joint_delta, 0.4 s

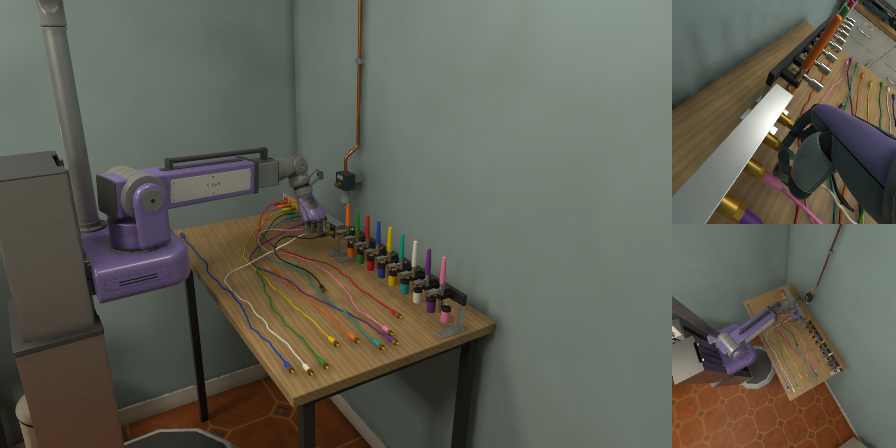R joints -15 85 67 -23 -84 110, 623 91 71, 15 26 -95, 4 -96 -26, 0, tips 16 38 105, 19 56 104, 7 33 70, -8 29 64, -17 31 56. Torso joints 694. Base. Camera -190 -1332 742, 49 79 -36, 85 -53 0

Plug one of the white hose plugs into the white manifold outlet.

R502500511503504495500t505527477i506477478m500500500r500500499l501500501 B500500500
